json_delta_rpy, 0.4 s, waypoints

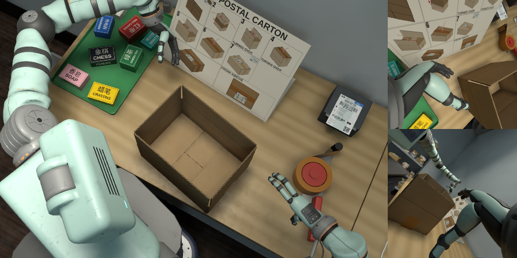R 386 -253 207, 3 58 -81, 16 80 58, 81, tips 13 -31 88, 18 110 90, 4 111 91. L 470 236 198, -61 -68 -40, -60 7 80, 71, tips 13 3 104, 18 -81 105, 3 -81 105. Base. Camera 80 -228 1245, 26 24 -94, 70 -72 1

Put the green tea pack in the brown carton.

{"right": {"position": {"x": 0.5, "y": 0.0, "z": -0.8}, "thumb": {"thumb_x": -0.1, "thumb_y": -0.2, "thumb_z": 0.6}, "index": {"index_x": 0.0, "index_y": 0.0, "index_z": -0.1}, "middle": {"middle_x": -0.4, "middle_y": -0.6, "middle_z": -0.1}}, "left": {"position": {"x": -6.2, "y": -7.4, "z": -41.2}, "rotation": {"roll": 17.4, "pitch": 11.7, "yaw": 13.0}, "grip": 0.88, "thumb": {"thumb_x": 0.0, "thumb_y": -0.3, "thumb_z": 0.0}, "index": {"index_x": 0.1, "index_y": -0.1, "index_z": 0.0}, "middle": {"middle_x": 0.0, "middle_y": 0.2, "middle_z": 0.0}}, "base": {"forward": 0.1, "left": 0.1, "turn_left": 0.0}}
